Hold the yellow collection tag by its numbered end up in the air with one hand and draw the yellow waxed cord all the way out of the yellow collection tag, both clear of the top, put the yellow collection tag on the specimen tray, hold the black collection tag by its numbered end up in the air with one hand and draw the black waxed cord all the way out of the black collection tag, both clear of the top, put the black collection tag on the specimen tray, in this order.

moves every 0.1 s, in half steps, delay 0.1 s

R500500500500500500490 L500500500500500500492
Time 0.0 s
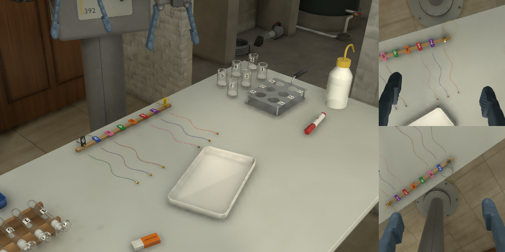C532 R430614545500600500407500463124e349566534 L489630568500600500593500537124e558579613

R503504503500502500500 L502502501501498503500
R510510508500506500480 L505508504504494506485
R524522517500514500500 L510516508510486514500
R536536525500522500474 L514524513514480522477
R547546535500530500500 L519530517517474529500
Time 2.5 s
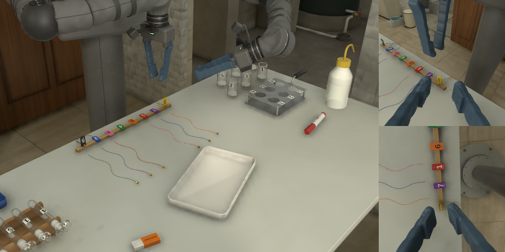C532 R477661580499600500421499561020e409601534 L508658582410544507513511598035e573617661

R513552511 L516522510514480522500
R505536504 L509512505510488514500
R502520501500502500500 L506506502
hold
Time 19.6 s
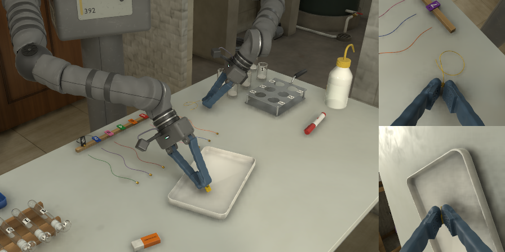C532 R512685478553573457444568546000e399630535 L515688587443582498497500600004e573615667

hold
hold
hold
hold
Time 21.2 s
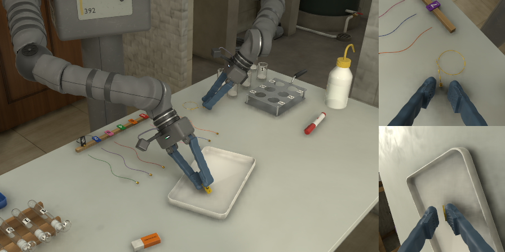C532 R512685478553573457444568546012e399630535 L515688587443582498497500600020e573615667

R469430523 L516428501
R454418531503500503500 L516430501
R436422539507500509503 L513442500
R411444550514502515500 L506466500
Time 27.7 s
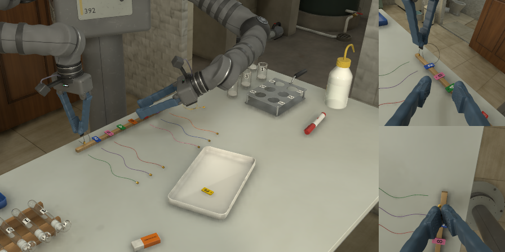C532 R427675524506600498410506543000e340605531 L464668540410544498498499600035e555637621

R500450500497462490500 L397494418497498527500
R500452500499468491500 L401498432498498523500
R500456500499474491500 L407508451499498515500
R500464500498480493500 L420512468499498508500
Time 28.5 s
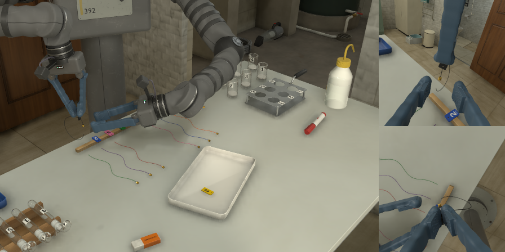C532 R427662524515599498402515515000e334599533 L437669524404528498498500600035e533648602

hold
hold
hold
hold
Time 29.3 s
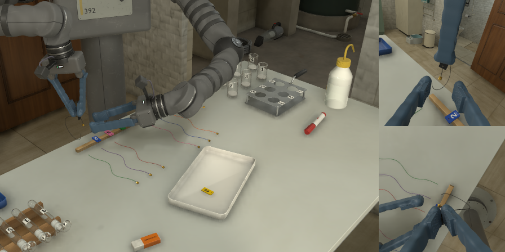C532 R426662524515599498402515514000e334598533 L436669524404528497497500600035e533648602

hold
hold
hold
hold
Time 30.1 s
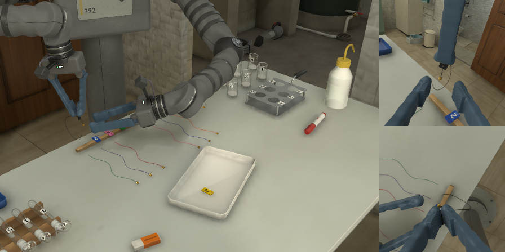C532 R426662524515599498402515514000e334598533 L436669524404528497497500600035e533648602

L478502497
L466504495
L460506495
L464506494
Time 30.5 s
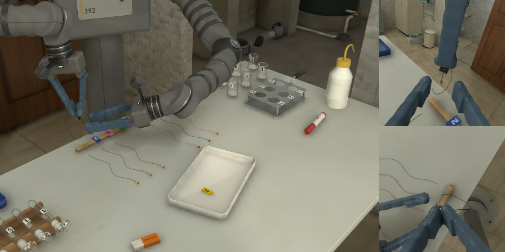C532 R427662524515599498402515514000e334598533 L432670524404528497497500600035e531648601

L473506497
hold
L494502500
hold
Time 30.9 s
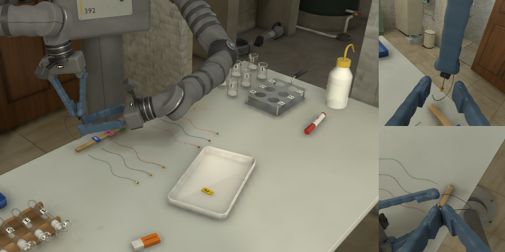C532 R427662524515599498402515514000e334598533 L428671523404528497497500600035e528649600

L498500499
L500500500500500500465
hold
L500500500
hold
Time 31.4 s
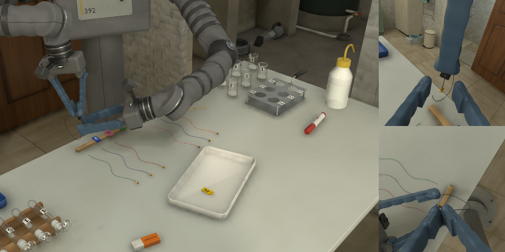C532 R427662524515599498402515514000e334598533 L427671523404528497497500600034e528649600

hold
hold
hold
hold
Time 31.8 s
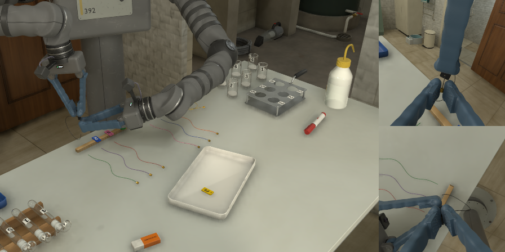C532 R426662524515599498402515514000e334598533 L427671523404528497497500600004e528649600

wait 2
R500496500499500497500 L504494499
R499490502498500495500 L513486500
R499482502497500490500 L525472500
R499474504498498487500 L535460502
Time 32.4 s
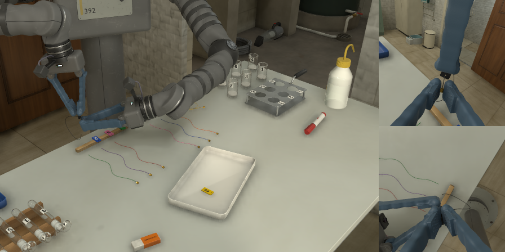C532 R426661524516599497402517514000e333598533 L429669523404528497497500600004e528649600

R499468504499498485500 L552450503
R499466504497500484500 L564444503
R499472502498500487500 L580444502
R501478503499500489500 L590448503499502502500
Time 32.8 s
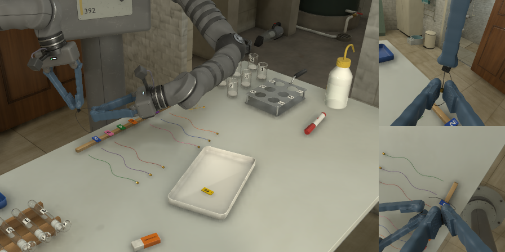C532 R426657524524597496404524514000e328598536 L436662523404528497497500600004e534645601

R500484500 L599454502
R502488501499500496500 L602458504
R500490500 L604460504
R500492500499500497500 L607460503
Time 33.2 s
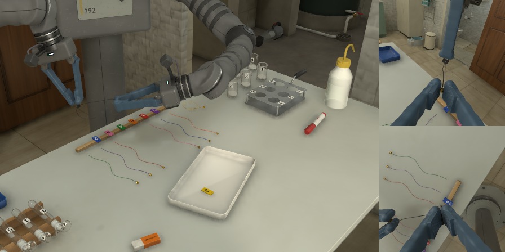C532 R426653525528596496405529513000e325598537 L452654524404528497497500600004e542639605

R500492500 L609462504
R500492500499500497500 L607460503
R500492500 L598464504
R500492500501500498500 L583468503
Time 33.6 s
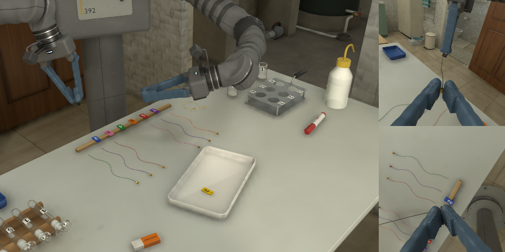C532 R426652525530595495406530513000e325598538 L470647524404527497497500600004e549633608

L565476501
R500496500 L544482500
L525490500
hold
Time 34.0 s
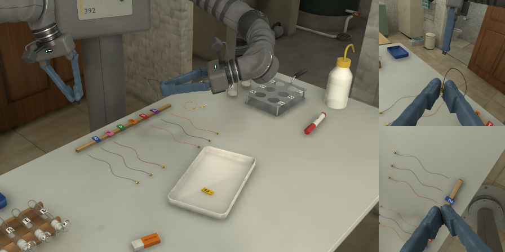C532 R426651525530595495406531513000e324598538 L483642524404527497497500600004e552629609

hold
hold
hold
hold
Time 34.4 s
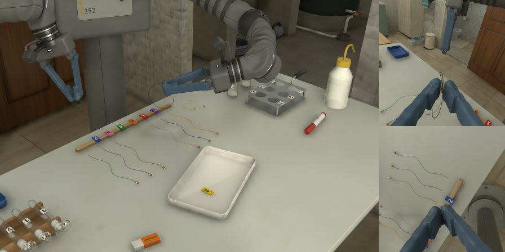C532 R426651525530595495406531513000e324598538 L484642525404527498498500600004e552628609

hold
hold
hold
hold
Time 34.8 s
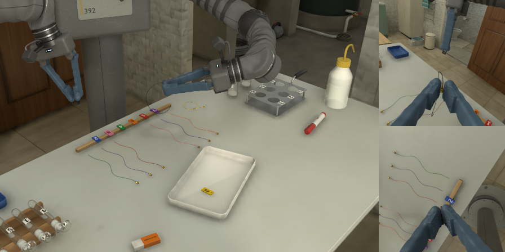C532 R426651525530595495406531513000e324598538 L484642524404527498498500600004e552628609

hold
hold
hold
hold
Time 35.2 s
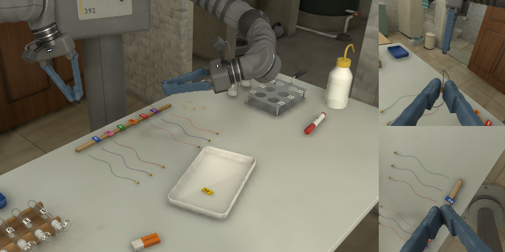C532 R426651525530595495406531513000e324598538 L484642524404527498498500600004e552628609

hold
hold
hold
hold
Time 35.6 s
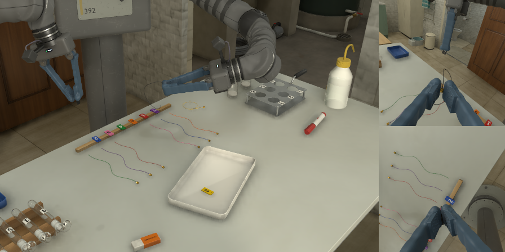C532 R426651525530595495406531513000e324598538 L484642524404527498498500600004e552628609

hold
hold
hold
hold
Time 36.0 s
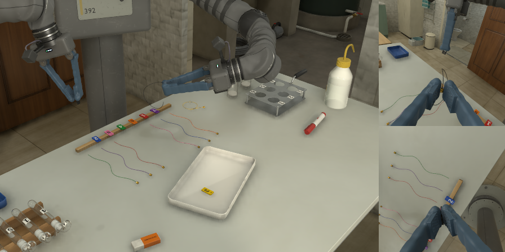C532 R426651525530595495406531513000e324598538 L484642524404527498498500600004e552628609

hold
hold
hold
hold
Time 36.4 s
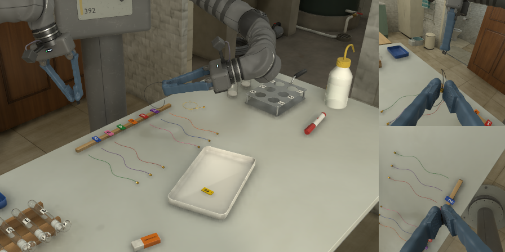C532 R426651525530595495406531513000e324598538 L484642524404527498498500600004e552628609

hold
hold
hold
hold
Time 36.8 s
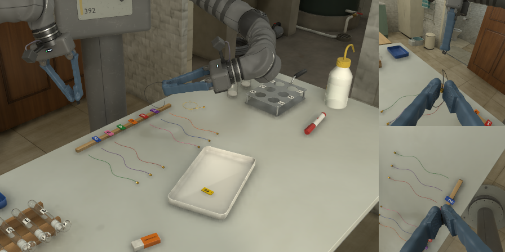C532 R426651525530595495406531513000e324598538 L484642524404527498498500600004e552628609

hold
R514504490499502497500 L507508509501500496500
R533510478498506495500 L516516520501500492500
R566518457495514490500 L532530541501500484500
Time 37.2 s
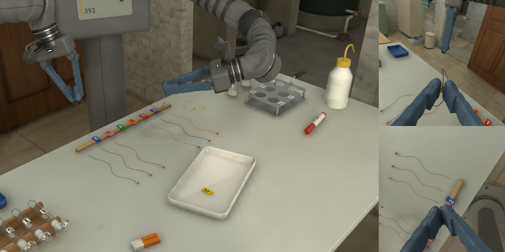C532 R427651524531595495406531514000e324598538 L484642525404528498498500600004e552628610

R590524442494520487500 L544542557502500477500
R607528429491522482500 L556550570502500471500
R615532423491524482500 L560554578500502468500
R618532420490526480500 L563558581501502466500
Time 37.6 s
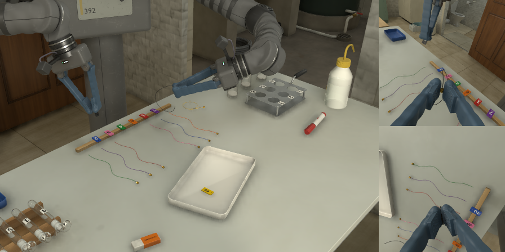C532 R442655514537592489410538522000e334601533 L492649535409541497497500600004e559627618

R620532421489526482500 L563560581504502465500
R620532421489526482500 L564558579504500465500
R620530421489526482500 L564558579501500466500
R620532421490526480500 L565556582501502466500
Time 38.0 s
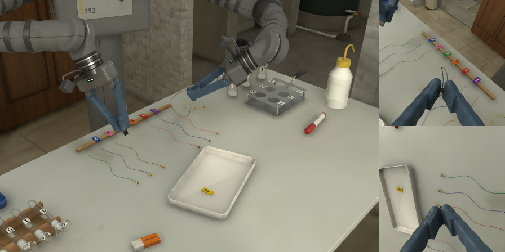C532 R462661500543588479419548533000e350608528 L503659548419558498497500600004e566623631

R620530421490526480500 L565558582503502467500
R618532420490526480500 L563556581503502467500
R618532420489526482500 L564556577503500467500
R618532420489526482500 L564558571502500469500
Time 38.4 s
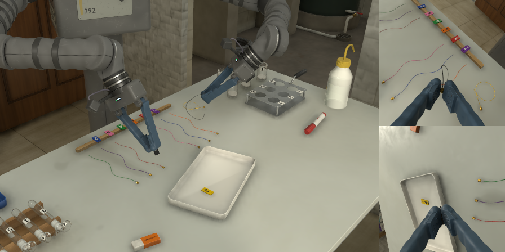C532 R482666487548582468430558542000e367615527 L514669562431572498498500600004e571619644

R616534422489526482500 L564560560500500475500
R605542428489522483500 L562562542501500484500
R589554438490518486500 L557562526501500490500
R564566455 L547556512
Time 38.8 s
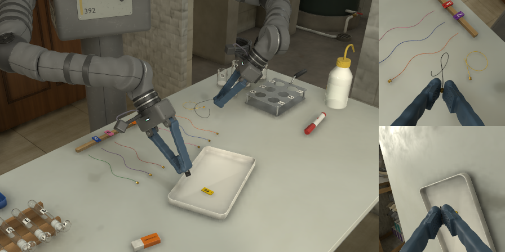C532 R501673474550576458442566548000e388621529 L524679571441581499497500600004e573616654

R540570469496506494500 L537546504
R520556484 L523532502
R507538492499502497510 L515520501499500497514
R501518496500502500506
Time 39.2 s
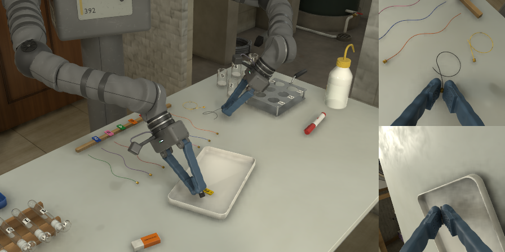C532 R508683469551573454446568549000e399627534 L530687572442582499497499600004e572618655

R501508498500500500500
L500502500500500500500
L500500500
hold
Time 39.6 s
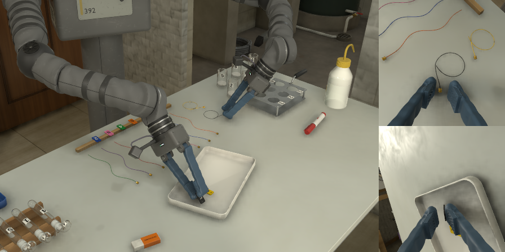C532 R508685469551573454446568549012e400628535 L531688572443582499497500600020e572618655

hold
hold
hold
hold
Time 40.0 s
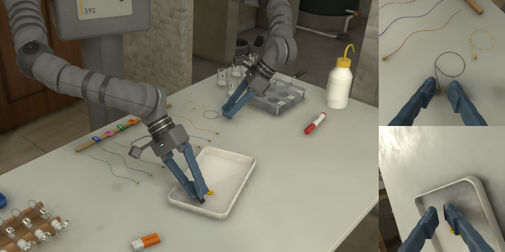C532 R508685469551573454446568549012e400628535 L531688572443582499497500600020e572618655

hold
hold
hold
hold
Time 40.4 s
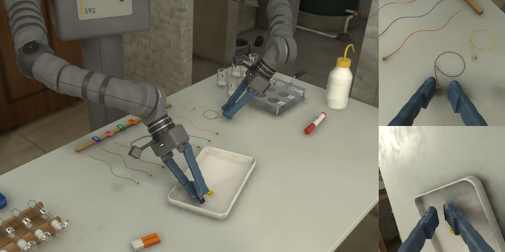C532 R508685469551573454446568549012e400628535 L531688572443582499497500600020e572618655

R499498502 L500498500500500500506
R496492505 L502488501
R490478509500500500512 L504472499500500500512
R483454513e467488484 L508448501
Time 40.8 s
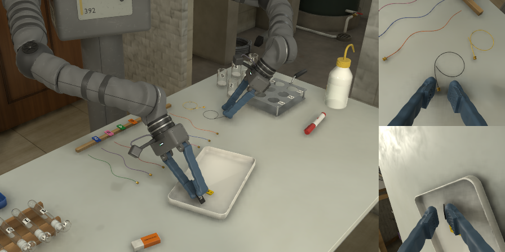C532 R508684469551573454446568549012e400628535 L531687572443582499497500600020e572618655

R479428518500500500518 L511426499500500500513
R476404521 L513412500
R478392520 L513410500
R481406517 L513424500
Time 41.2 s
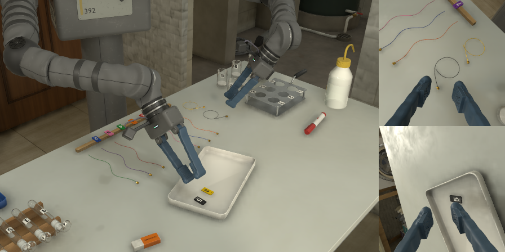C532 R504672472551573454446569548030e394624532 L533674572443582498497500600035e573614656

R487428513 L509444499
R494458506 L504468499
R497480503
hold
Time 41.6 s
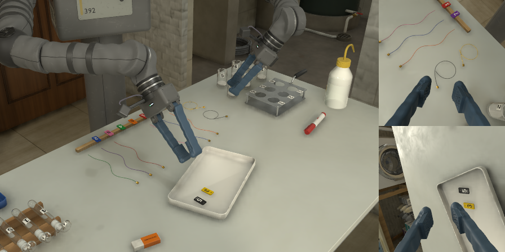C532 R502660474551573454446569549030e389617529 L534665572443582498497500600035e574611657

hold
hold
hold
hold
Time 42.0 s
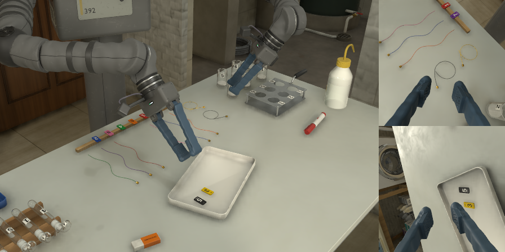C532 R502660474551573454446568549030e389616529 L534665572443582499497500600035e574611657

hold
hold
hold
hold
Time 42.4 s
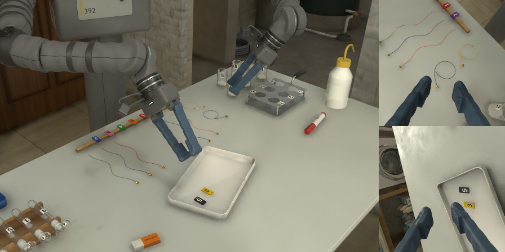C532 R502660474551573454446568549030e389616529 L534665572443582499497500600035e574611657

done
